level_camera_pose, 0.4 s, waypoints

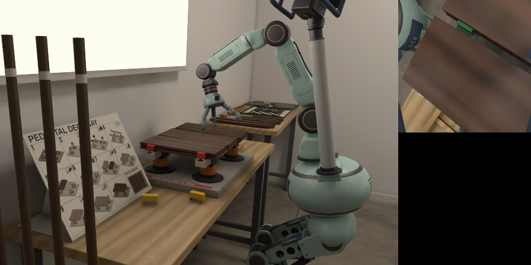R 107 326 1602, 28 92 -29, -89 36 28, 142, tips 0 -95 138, 83 48 138, -83 47 138. Base. Camera 499, 1 22 98, 100 -5 0
R527581651528592471411536528142t500500500i500500500m500500500 B500500500

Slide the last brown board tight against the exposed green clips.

R526581649528592471411536528142m505499503
